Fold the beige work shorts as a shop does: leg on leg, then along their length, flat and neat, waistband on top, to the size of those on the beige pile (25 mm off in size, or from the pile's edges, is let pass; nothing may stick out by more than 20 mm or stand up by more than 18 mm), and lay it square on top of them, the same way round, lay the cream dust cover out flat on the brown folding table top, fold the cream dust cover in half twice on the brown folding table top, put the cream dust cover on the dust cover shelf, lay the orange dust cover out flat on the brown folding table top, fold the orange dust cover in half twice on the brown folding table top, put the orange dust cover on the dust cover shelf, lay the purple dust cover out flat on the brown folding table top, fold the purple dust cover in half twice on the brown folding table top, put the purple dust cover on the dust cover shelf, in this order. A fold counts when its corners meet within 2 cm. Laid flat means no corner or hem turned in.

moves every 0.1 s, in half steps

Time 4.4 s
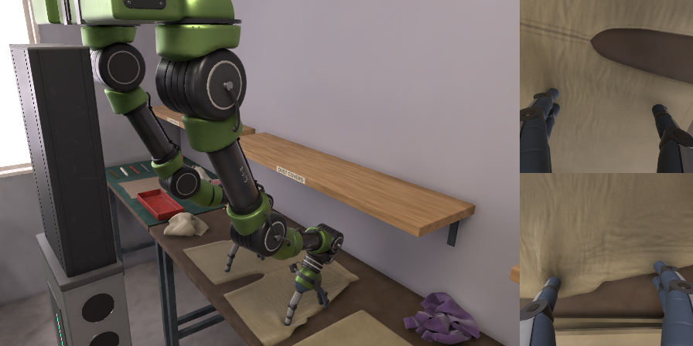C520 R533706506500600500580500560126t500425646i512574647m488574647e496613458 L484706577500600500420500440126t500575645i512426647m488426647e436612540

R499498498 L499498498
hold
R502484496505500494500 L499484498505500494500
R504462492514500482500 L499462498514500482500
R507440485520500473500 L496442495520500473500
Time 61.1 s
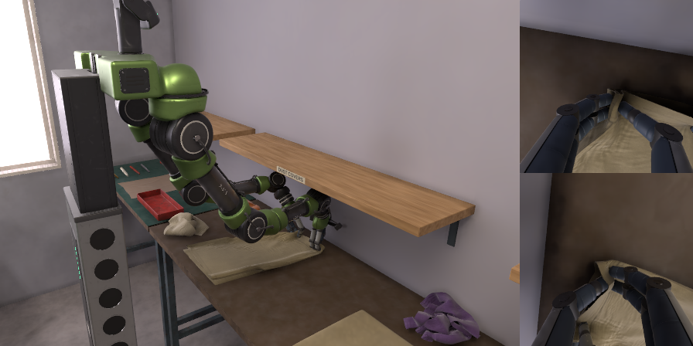C520 R555705604494600504447500415000t500500643i512512644m488511646e486643528 L535706634520597513560498420005t500523644i512502644m488500645e434647607

R483468487514500482500 L483464487516500481500t500477491i500516492m500516491
R482468486516500481500 L483460487518500480500i500513493
R483468487514500482500 L483462487518500480500i500513493
R487476489512500486500 L489472491
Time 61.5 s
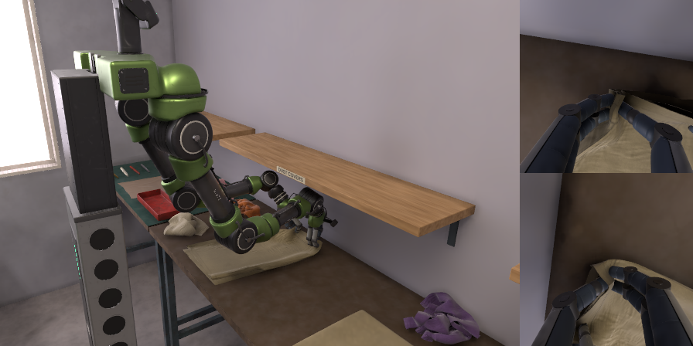C520 R553700603504599512448512416000t500500643i512512644m488511646e479649522 L533700632531593522559499420003t500522644i512503644m488502644e426652602

L491482494509500491500
L496492498
R499496498
hold
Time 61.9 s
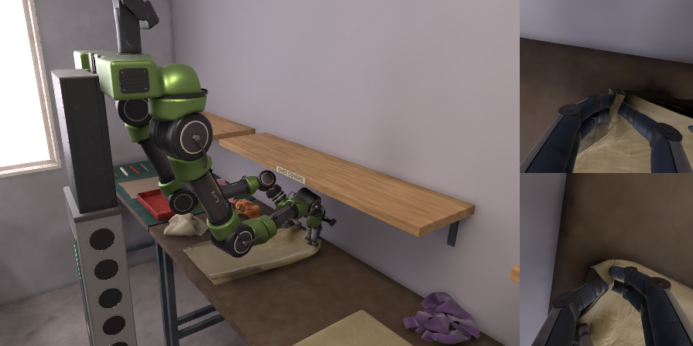C520 R552699602506599514448515416000t500500643i512512644m488511646e476650520 L532699632533591524559500420003t500522644i512503644m488502644e423653601

hold
R487484492506500488500 L487486492506500491500
R474472484514500478500 L475472486514500482500
R464460477518498467500 L465462479520500473500
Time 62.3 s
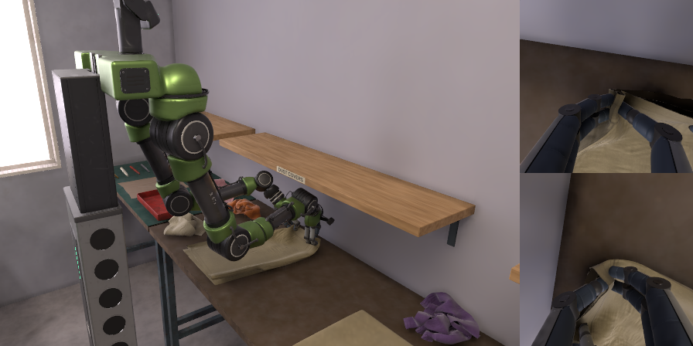C520 R550697601512598518449522417000t500500643i512512644m488511646e473652518 L531697631537589528559500420003t500522644i512503644m488502644e420654599

R458456473521498465500 L461456477523500471500
R458454473520500463500 L461454477522498469500
R460454475521500465500 L462454478523500471500
R462450475516500474500 L461452477522500472500
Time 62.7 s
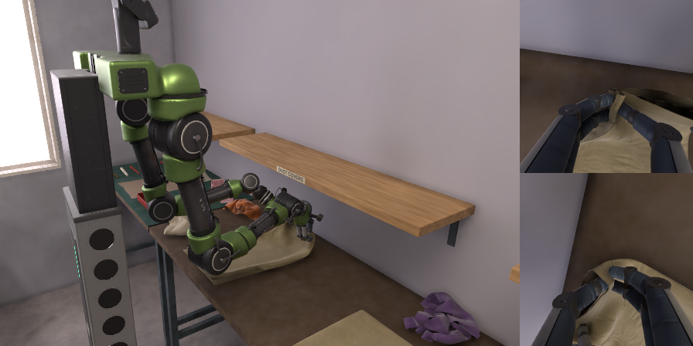C520 R545690598531591529456540420000t500500642i512512644m488510646e461657507 L525689628551577538560500420003t500522644i512503644m488501644e407658594

R460446475510500483500 L458448476518500474500
R460444475 L455446476518500477500
R458444476504500495500 L455446476516500478500
R458444473 L455446476515500479500
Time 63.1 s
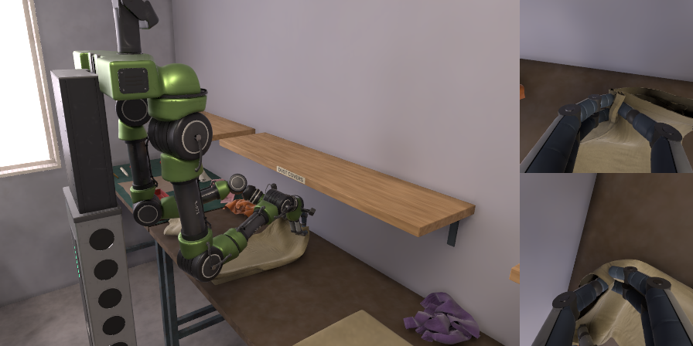C520 R539681594536588532458545421000t500500642i512512644m488510646e455658501 L519681624560566544559500420003t500522644i512503644m488502644e395659589

R457444474 L455446476515500479500
R457444474502500499500 L455446476515500479500
R461446477500500497500 L458448476516498481500
R472460481 L468462483511498485500
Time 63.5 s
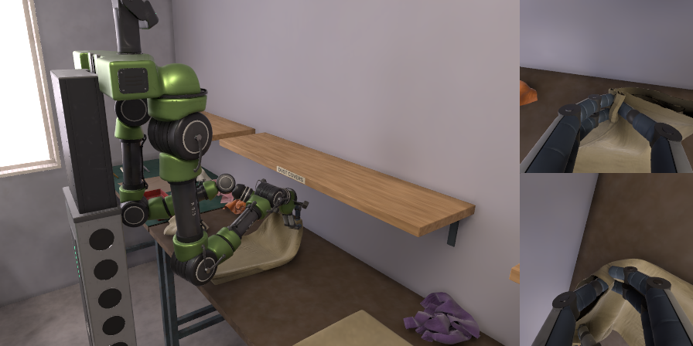C520 R532672591537587532459547422000t500500642i512512644m488510646e451659497 L512673621566556549560500420003t500522644i512503644m488502644e384658586

R483476487 L482476489
L492490496
L497496500502500499500
hold
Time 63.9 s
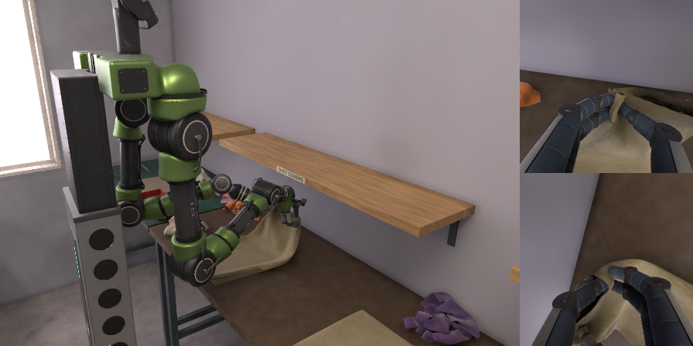C520 R531671590537587532459547422000t500500642i512512644m488510646e450659496 L511671620568553551560500420003t500522644i512503644m488502644e380658586

hold
hold
B495500500
B485500500
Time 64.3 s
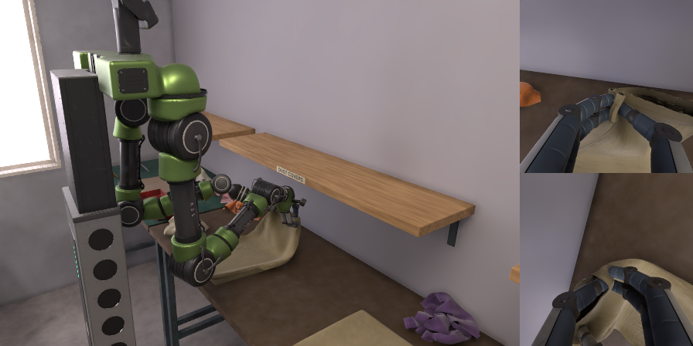C520 R530671589537587532459546421000t500500642i512512644m488510646e449659495 L510671619568553550560500420003t500522644i512503644m488502644e379658585

R496498498 B472500500
B459500500
R491494494502500499500 B449500500
B441499500
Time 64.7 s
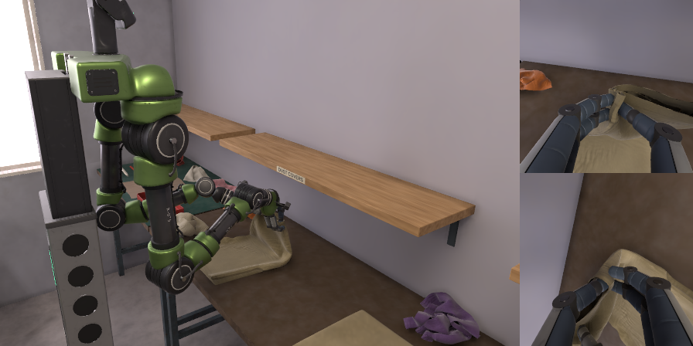C520 R514670580537587532459547422000t500500642i512512644m488510646e435659487 L494670610568553551560500420003t500522644i512503644m488502644e365658577

B437499500
B437499500
B440500500
B446500500
